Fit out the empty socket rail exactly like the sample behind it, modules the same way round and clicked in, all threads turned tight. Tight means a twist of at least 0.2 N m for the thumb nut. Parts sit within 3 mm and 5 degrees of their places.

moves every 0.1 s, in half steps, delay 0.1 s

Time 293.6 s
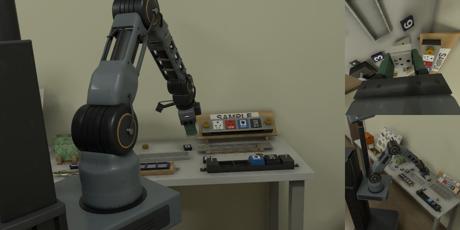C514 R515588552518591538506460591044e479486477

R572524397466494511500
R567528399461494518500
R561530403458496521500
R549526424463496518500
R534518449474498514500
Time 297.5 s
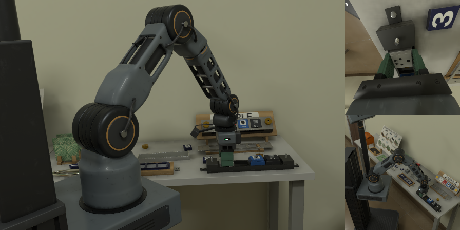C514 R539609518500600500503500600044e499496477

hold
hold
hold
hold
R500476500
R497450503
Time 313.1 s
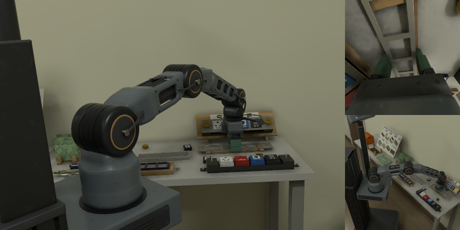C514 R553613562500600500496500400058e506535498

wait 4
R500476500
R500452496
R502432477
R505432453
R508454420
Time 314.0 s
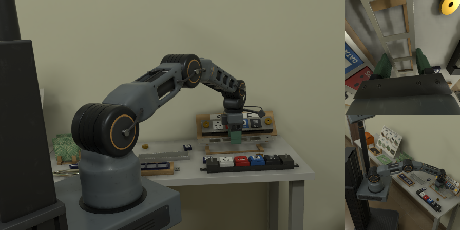C514 R554603559500600501496501400058e505527496

R509482395
R509500384
R508504386
R508508392
R508510403
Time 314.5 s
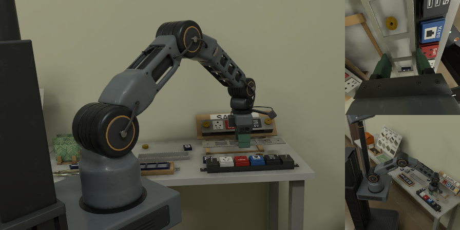C514 R556600531500600501496501400058e505505482

R506510426
R505506453
R502502477
hold
hold
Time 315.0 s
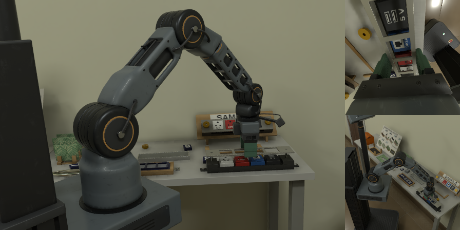C514 R557601517500600501496501400058e506499474

hold
R500500500
hold
R500504500
R500508500
R502510501
R500510500
R500512500
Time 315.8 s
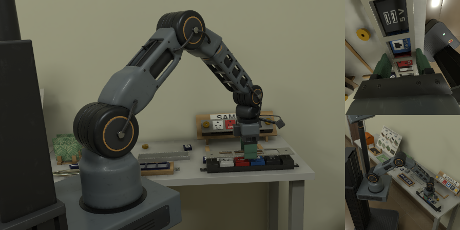C514 R557603517500600500496500400058e506500475

R500514500
R500514500
R500514500
R500514500
R500512500
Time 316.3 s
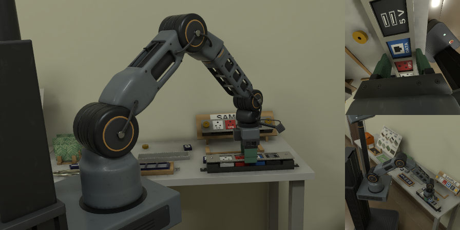C514 R557607517500600500496500400058e508502476

R500508500
hold
hold
R500502500500500500510
R500500500500500500515
hold
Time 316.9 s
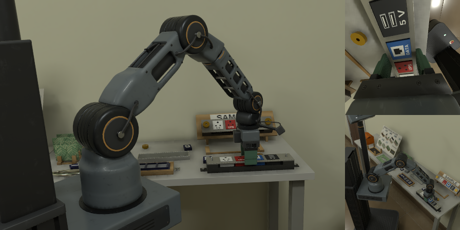C514 R557608517500600500496500400058e508503476

hold
hold
hold
hold
R498478499
R501454503500498500491
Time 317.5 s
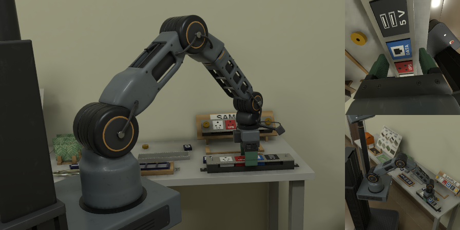C514 R557608517500600500496500400073e508503476

R512436515505494493500
R525438535509488488476
R541462558512480485500
R550496572509476486473
R549530569499480497500
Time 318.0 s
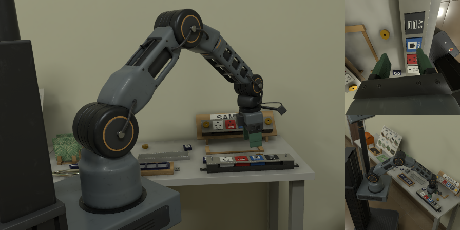C514 R565595528509599508510507401053e506501477

R539548555490488509500
R525548535489494513500
R514536520490498511500
R507518509
hold
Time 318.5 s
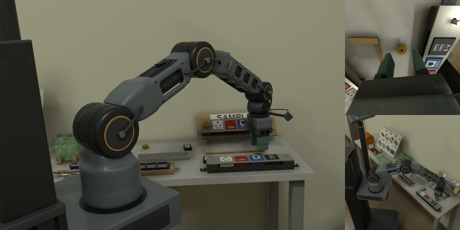C514 R571605537500600500516500401044e513519484

R500500500500500500500
hold
hold
R500516500
R497532501
R497540501
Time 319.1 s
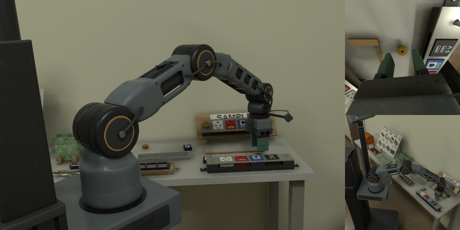C514 R571606537500600500516500401044e514521485

R500534500
R500520500
R500508500
hold
hold
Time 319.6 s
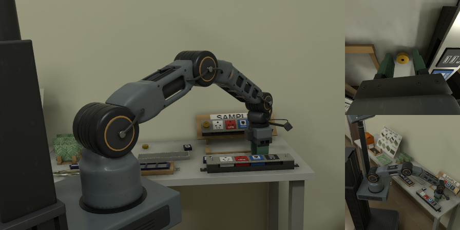C514 R571613537500600500516500401044e515525486

R500500500500500500460
R500500500500500500460
R500500500500500500460
hold
R500498500500500500460
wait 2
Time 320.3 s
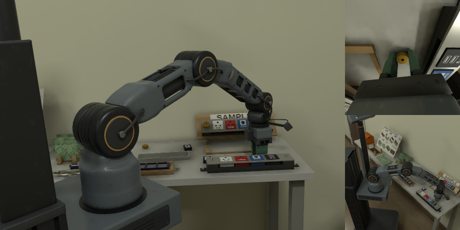C514 R571613537500600500516500401026e515525486

hold
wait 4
R500478500
R501454498
R507430494503498497500
R515422482508494490500
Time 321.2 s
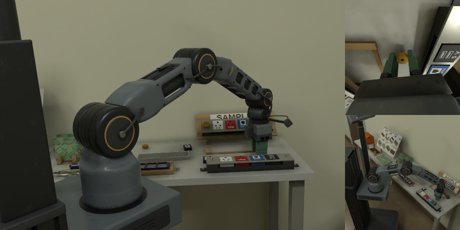C514 R571607537501600500516500401026e513520485

R539436459514488480500
R558462434515482476500
R562488425503478492500
R555504426490480511500
R538512444484486520500
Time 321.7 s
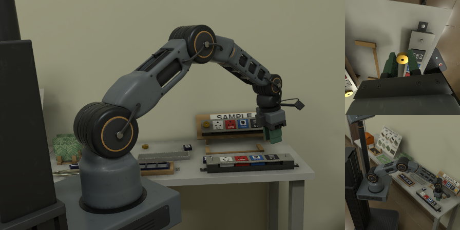C514 R582595525512599509529505404026e514509475

R523510461485490518500
R511504481490494509500
hold
hold
hold
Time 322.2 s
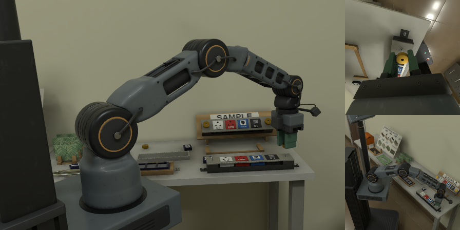C514 R588597516500600500536500407026e520517474

hold
hold
R500510500
R501518503
R501520503
R502516501
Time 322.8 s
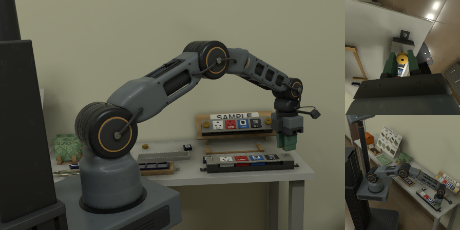C514 R588600516500600500536500407026e521519474

R498514499
R498512499
R498512499
R500514500
hold
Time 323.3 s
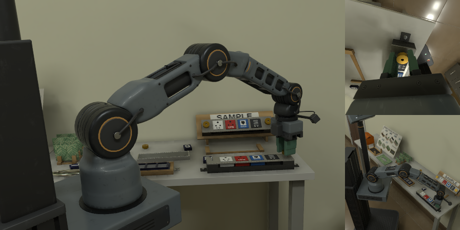C514 R588604516500600500536500407026e521521475

hold
R500504500500550500500
R500504500500600500500
R502504501500620500500
R501504503502622501500
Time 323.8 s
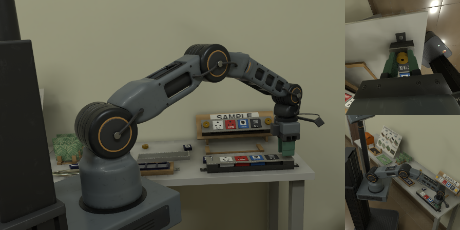C514 R588604516500600500480500402026e521521475

R501504503502622501500
R501504503500622500500
R501504503500624500500
R501504503503624499500
R501504503503622499500
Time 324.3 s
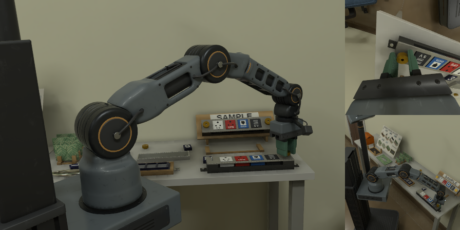C514 R588604516500600500403500475026e522521475

R502504501502622501500
R502504501500624500500
R502504501500624500500
R502504501500622500500
R502504501501622498500
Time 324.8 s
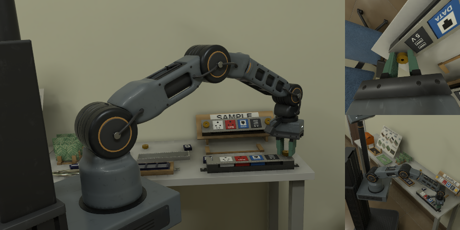C514 R588604516500600500435500576025e522521475

R502504501503624499500
R502504501502624501500
R502504501500622500500
R502504501500622500500
R502504501503624499500
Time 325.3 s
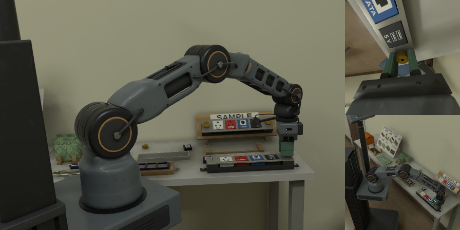C514 R588604516500600500529500596025e522521475

R502504501501624498500
R502504501500622500500
R502502501502622501500
R502502501503624499500
R500502500501624498500
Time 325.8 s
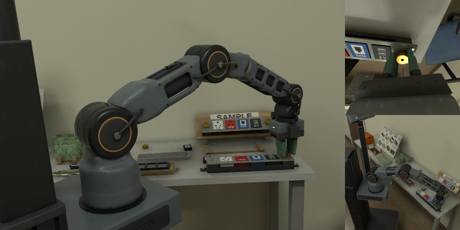C514 R588604516500600500600500505025e522521475

R500502500500622500500
R500502500500616500500
R502502501500584500500
R502502501500544500510
R502502501500518500500
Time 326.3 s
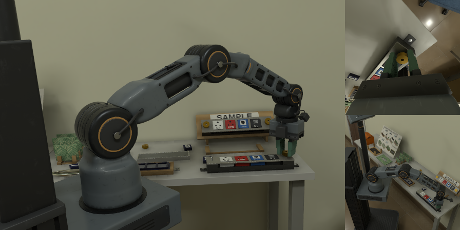C514 R588604516500600500570500429025e522521475

hold
hold
R500502500
hold
R500500500500492500500
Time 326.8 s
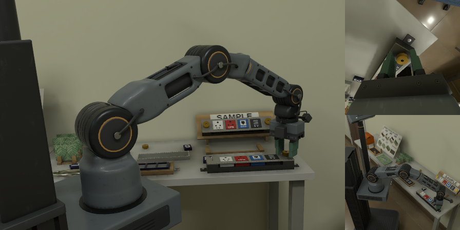C514 R588604516500600500568500427035e522521475

R500500500500450500500
R500500500500404500500
R500500500500382500500
R500500500500380500500
R500500500500380500500
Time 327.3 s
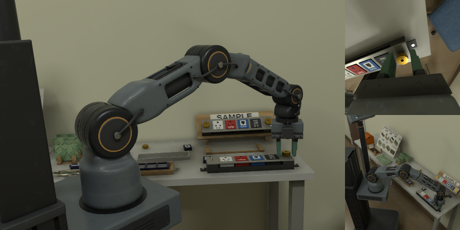C514 R588604516500600500600500498035e522521475

R500500500500378500500
R500500500500378500500
R500500500500378500500
R500500500500378500500
R500500500500380500500
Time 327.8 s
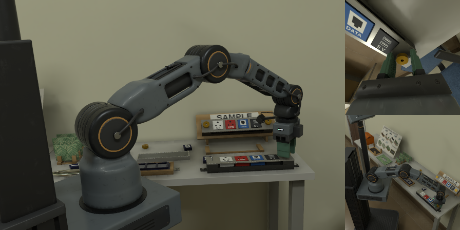C514 R588604516500600500555500583035e522521475

R500500500500380500500
R500498500500378500500
R500500500498378499500
R500500500498378499500
R500500500500378500500
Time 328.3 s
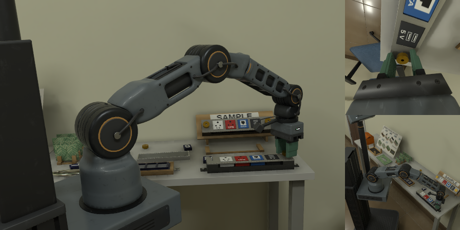C514 R588604516500600500440500580035e522521475

R500500500500380500500
R500500500500380500500
R500500500500378500500
R500500500500378500500
R500500500498378499500
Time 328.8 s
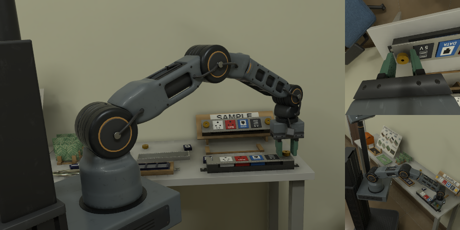C514 R588604516500600500400500492035e522521475

R500500500498378499500
R500500500500380500500
R500500500500380500500
R500500500500384500500
R500500500500412500500
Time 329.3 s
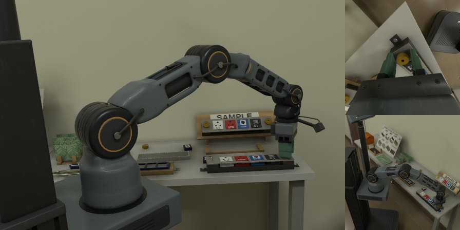C514 R588604516500600500472500404035e522521475

R500500500500446500464
R500500500500476500500
hold
hold
hold
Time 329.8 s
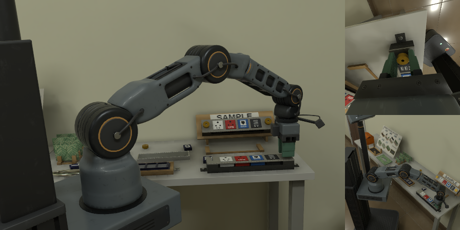C514 R588604516500600500497500400026e522521475

hold
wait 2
R500500500500550500500
R500500500500598500500
R500500500500620500500
R500500500500620500500
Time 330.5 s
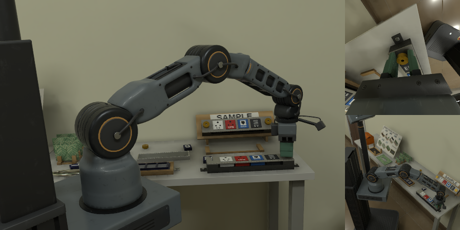C514 R588604516500600500453500412025e522521475

R500500500500622500500
R499500502501622498500
R501500503501622498500
R501500503502620501500
R501500503502620501500
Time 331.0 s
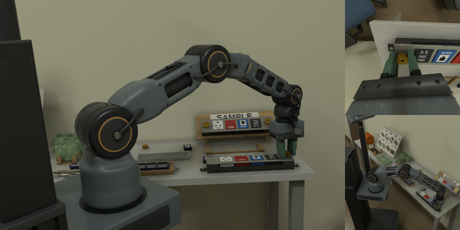C514 R588604516500600500400500504025e522521475

R502500501501622498500
R502500501501622498500
R502500501502622501500
R502500501500622500500
R502500501501622498500
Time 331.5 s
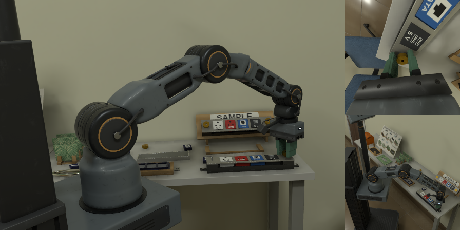C514 R588604516500600500450500586025e522521475

R502500501501622498500
R502500501500622500500
R502500501502620501500
R502500501501620498500
R502500501501622498500
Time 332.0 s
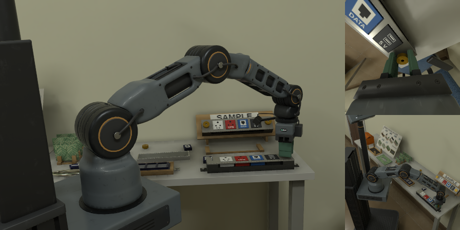C514 R588604516499600500555500583025e522521475

R502500501501622498500
R502500501503622499500
R502500501503622499500
R502500501500622500500
R500500500500616500500
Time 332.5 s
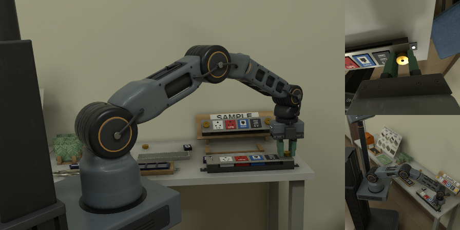C514 R588604516500600500597500475025e522522475

R500500500501586498500
R500500500500554500510
R500500500500526500500
hold
hold
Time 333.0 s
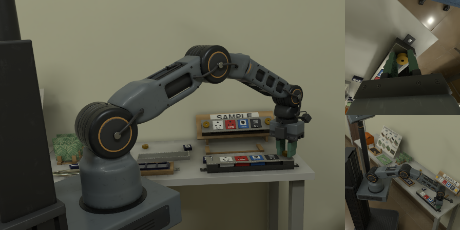C514 R588604516500600500568500427031e522521475

R500500500500490500500
R500500500500450500500
R500500500500406500500
R500500500500384500500
R500500500498378499500
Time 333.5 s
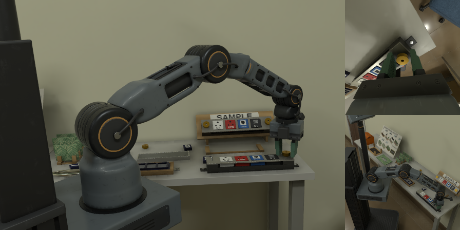C514 R588604516500600500594500465035e522521475

R500500500498378499500
R500500500500378500500
R500500500500378500500
R500498500500378500500
R500498500500380500500
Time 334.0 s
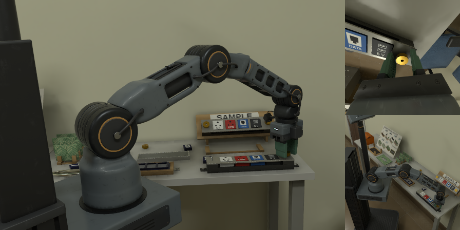C514 R588605516500600500580500561035e522521475

R500500500500380500500
R500500500498378499500
R500500500498378499500
R500500500500378500500
R501500498500380500500
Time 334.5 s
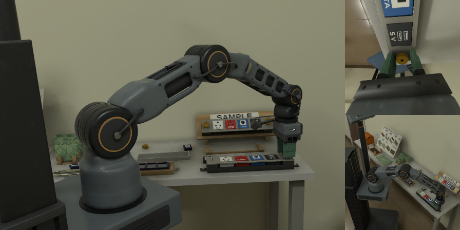C514 R588604517500600500470500595035e522521475

R500500500498380499500
R500500500498378499500
R500500500500378500500
R500500500500378500500
R500500500498378499500
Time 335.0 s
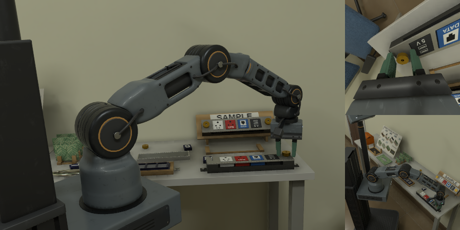C514 R588604516500600501401500515035e522521475

R500500500498378499500
R500500500500380500500
R500500500500380500500
R500500500498378499500
R500500500498384499500
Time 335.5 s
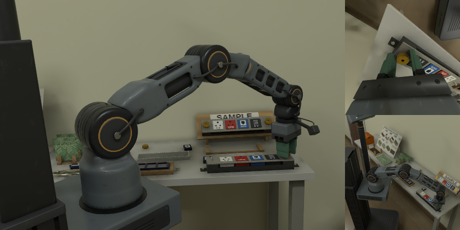C514 R588604516500600500434500424035e522521475

R500500500500414500500
R500500500500448500465
R500498500500474500500
hold
hold
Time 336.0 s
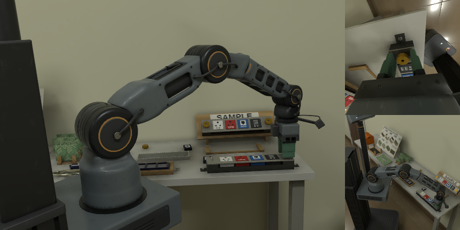C514 R588604516500600500497500400035e522521475

hold
hold
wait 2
R500500500500550500500
R500500500500600500500
R500500500502620501500
